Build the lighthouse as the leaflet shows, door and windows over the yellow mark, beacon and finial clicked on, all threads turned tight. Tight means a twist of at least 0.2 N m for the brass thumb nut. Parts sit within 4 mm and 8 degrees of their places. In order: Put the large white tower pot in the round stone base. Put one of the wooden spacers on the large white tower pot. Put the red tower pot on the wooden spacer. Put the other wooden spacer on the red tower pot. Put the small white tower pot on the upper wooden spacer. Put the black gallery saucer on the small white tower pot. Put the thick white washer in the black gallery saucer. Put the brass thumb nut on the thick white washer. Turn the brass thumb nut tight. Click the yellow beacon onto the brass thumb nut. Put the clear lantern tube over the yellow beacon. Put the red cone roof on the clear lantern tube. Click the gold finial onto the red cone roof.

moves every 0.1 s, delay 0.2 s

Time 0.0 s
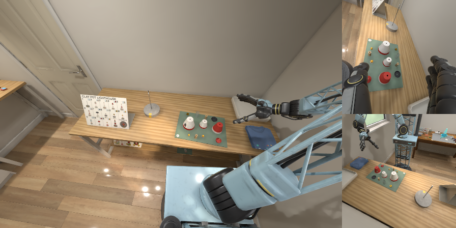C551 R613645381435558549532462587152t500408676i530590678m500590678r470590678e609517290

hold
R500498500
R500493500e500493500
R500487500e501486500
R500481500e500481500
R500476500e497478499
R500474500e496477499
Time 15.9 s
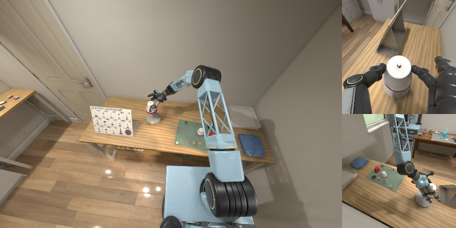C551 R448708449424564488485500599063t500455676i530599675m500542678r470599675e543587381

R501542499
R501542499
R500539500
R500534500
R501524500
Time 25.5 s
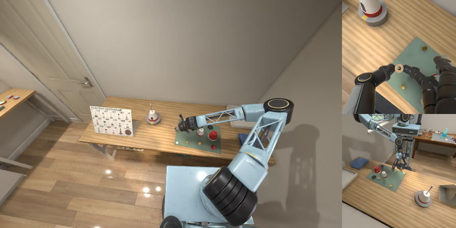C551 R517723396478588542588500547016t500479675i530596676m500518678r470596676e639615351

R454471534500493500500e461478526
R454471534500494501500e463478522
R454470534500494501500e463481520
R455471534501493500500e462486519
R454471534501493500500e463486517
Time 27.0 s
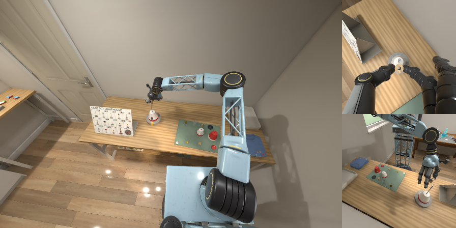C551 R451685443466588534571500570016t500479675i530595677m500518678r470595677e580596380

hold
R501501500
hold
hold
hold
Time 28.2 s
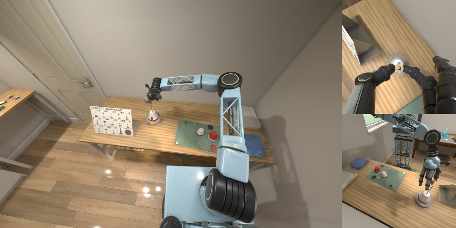C551 R449687445467588536571498570016t500479675i530595677m500518678r470595677e577597381

R497500504501500499500
R498501504501500499500
R498502503
R498504502
R499505501
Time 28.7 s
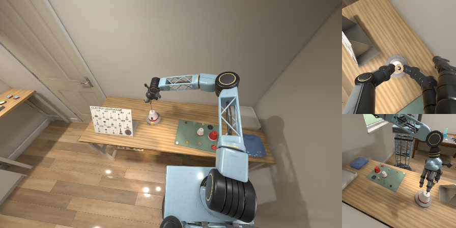C551 R448687448469588537571496570016t500479675i530595677m500518678r470595677e574597382

R500505500
R500505500
R500504500
hold
hold
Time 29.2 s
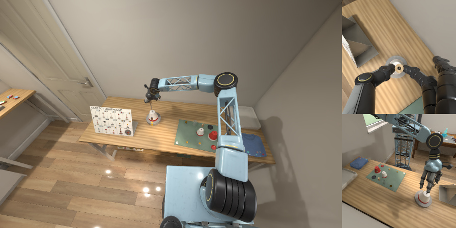C551 R447690448469587537571496570016t500479675i530595677m500518678r470595677e574599382

hold
R500511499
R500524499e499514503
R500535500e497523505
R501540501e496525505
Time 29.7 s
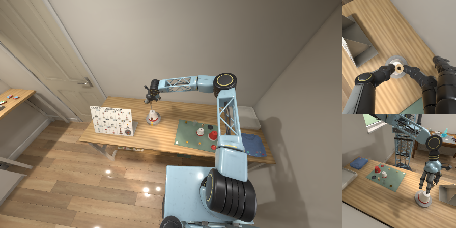C551 R447695448469588537571496570016t500479675i530595677m500518678r470595677e573602383

R501543500e497525504
R500542499e495525504
R500539499e496524503
R500534499
R501524500
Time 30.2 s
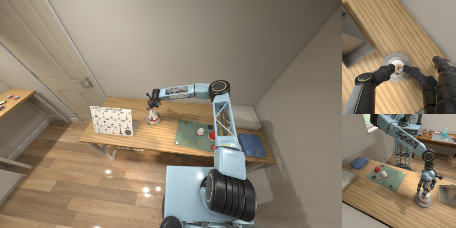C551 R447717448469588537571496570016t500479675i530595677m500518678r470595677e571615385

R501514500
R500505499
R500503499
hold
hold
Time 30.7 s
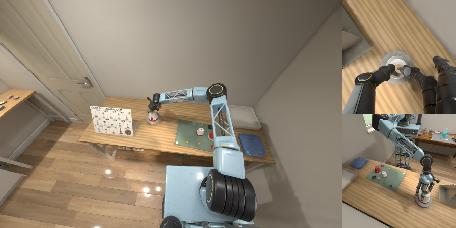C551 R447724448468587537571496570016t500479675i530595677m500518677r470595677e570619386

R500500500
hold
hold
hold
R500500500
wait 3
Rt500510497m500484494
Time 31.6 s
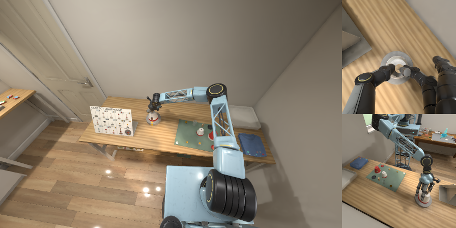C551 R447724448469587537571496570016t500479675i530595677m500518678r470595677e570619386

R500502500t500505499m500492498
R500503499t500500499m500500501
Rt500499500m500501500
R501502500
R501494500t500499500m500500499
R502486499t500498500m500501500
R509482497t500494500i500504498m500506500r500504498
R519481494500501500500t500490500i500516491m500510500r500516491
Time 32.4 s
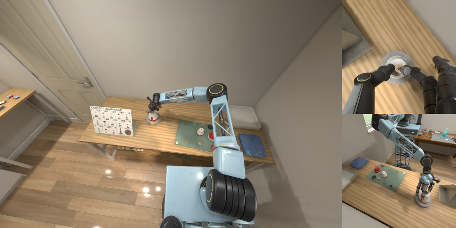C551 R447723448469587537571496570020t500477675i530595677m500521678r470595677e570618386

R534484488500503500500t500488501i500519489m500511500r500519489e532486492
R546488483500507500500t500488501i500519488m500511500r500519488e543487488
R553494479500512500500t500488500i500514490m500511500r500514490
R555499478499516500500t500488500i500510492m500512500r500510492
R556502478499519500500t500487500i500506495m500512500r500506495e539496485
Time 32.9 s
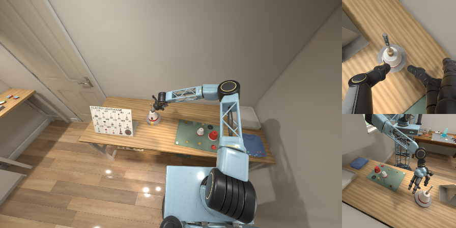C551 R467714441472587541578496562050t500462676i530618663m500536678r470618663e588609381

R556503478499520500500t500488500i500504497m500511500r500504497e539500484
R557505478500521500500t500492500e536501484
R556506478500521500500e535501483
R556506478500521500500e534503482
R556505479499521500500i500501499r500501498e533502481
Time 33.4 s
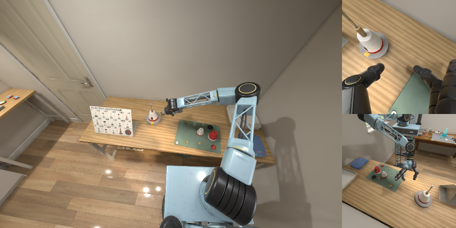C551 R498716430488587548595497530078t500448676i530624658m500550678r470623658e610608372

R556505479499521500500i500502498e532502480
R556505479500521499500r500503497e530502480
R556506479500521499500r500503497e529503479
R556506479500521499500r500503497e529502478
R557506478500521499500r500503497e527503477
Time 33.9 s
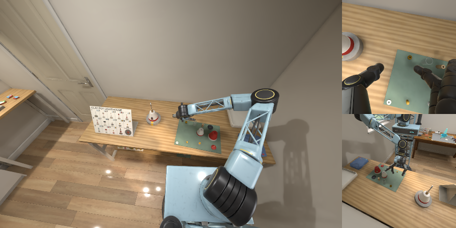C551 R525718420504587549600498496079t500448676i530623659m500550678r470621660e624609363

R557505479500521499500r500503497e528503475
R557505480500522500500r500503497e528504473
R556505479500522500500e526503473
R556506479500521499500r500506494e524502473
R556506479500521499500r500507494e524503471
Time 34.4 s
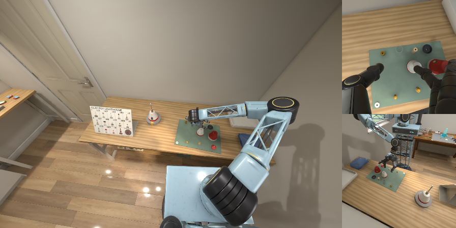C551 R557721409521587545591500458079t500448676i530623659m500550678r470618663e641611349

R557506479500521499500e525504468
R556506480500520500500r500505496e523503467
R552508481500516500500r500502498e521503467
R548509482500512499500r500501499e519502468
R540510485500508499500
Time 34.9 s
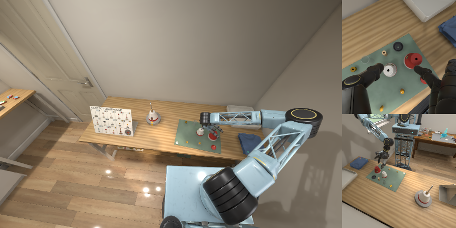C551 R587724398536587535569500428079t500448676i530623659m500550678r470624658e655613331

R531510489500505500500
R519510493
R510510496
R504508499
R501505500
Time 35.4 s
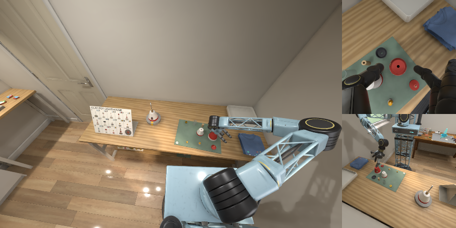C551 R605730392539587531561500421079t500448676i530623659m500550678r470625657e663613317

hold
hold
hold
R501510501e500511501
R501521502e499519504
R501530503e497525507
